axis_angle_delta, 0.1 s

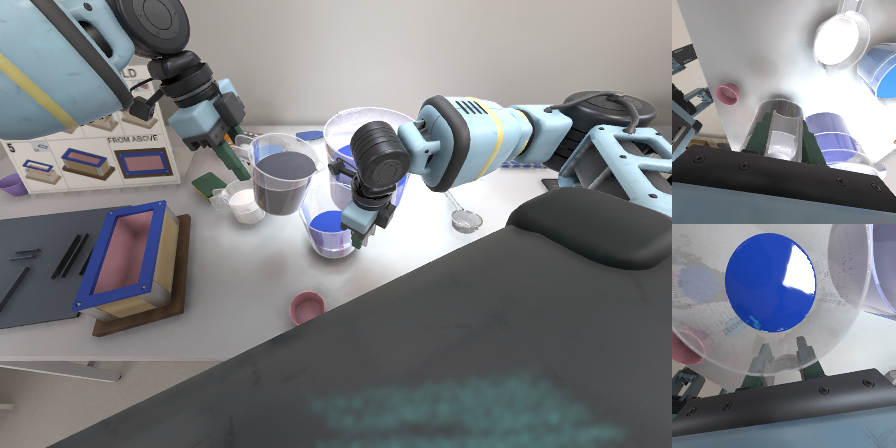R 364 -212 89, 5 0 -100, 51 -86 3, 35. L 503 -40 232, -15 -24 -96, 84 -54 0, 33. Base. Head -26 52. Camera 123 -33 502, 56 -27 -78, -44 -90 0

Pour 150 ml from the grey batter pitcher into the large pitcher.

right position: 0.0 0.0 0.1; rotation: 0.45 -0.89 0.03 0.5; gripper: 2.5
left position: -0.1 0.0 0.3; rotation: -0.86 0.50 0.02 0.7; gripper: 0.0
base: 0.0 0.0 0.0
head: 0.1 0.0
